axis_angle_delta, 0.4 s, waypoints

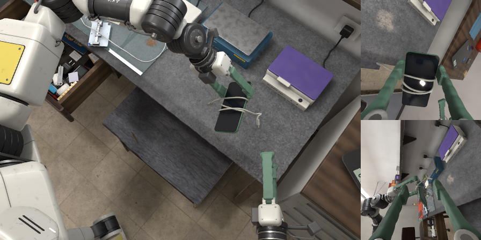R 673 5 572, 49 85 -19, 20 -32 -92, 60. L 703 234 531, 44 -41 -80, 57 -56 60, 75. Camera 406 -79 1416, 12 32 -94, 91 -41 -2

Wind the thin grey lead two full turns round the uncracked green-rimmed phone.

right position: 0.0 0.0 0.0
left position: 0.4 0.9 -1.6; rotation: 0.60 -0.12 -0.79 23.4; gripper: 6.6
